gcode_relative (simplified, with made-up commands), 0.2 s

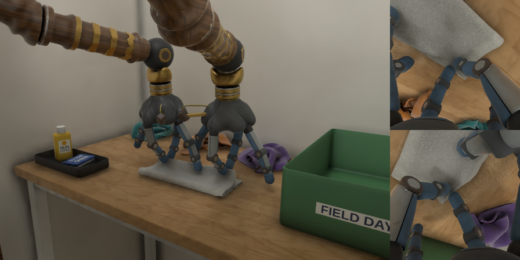R 545 -144 43, 11 1 -99, 98 -17 11, 3, tips 0 -25 177, 116 0 177, 0 -2 177, -116 0 177. L 530 44 42, 11 1 -99, -98 18 -11, 2, tips 0 10 180, 116 0 177, 0 -12 181, -129 0 171. Base. Camera -181 -481 339, 83 50 -25, 52 -86 0

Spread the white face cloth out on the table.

T1 G91 G1 X-2.3 Y-0.4 Z-8.2 A-0.2 B2.4 C0.0 S0.0
T2 G91 G1 X-3.2 Y0.4 Z-8.2 A-0.1 B2.4 C0.0 S0.0
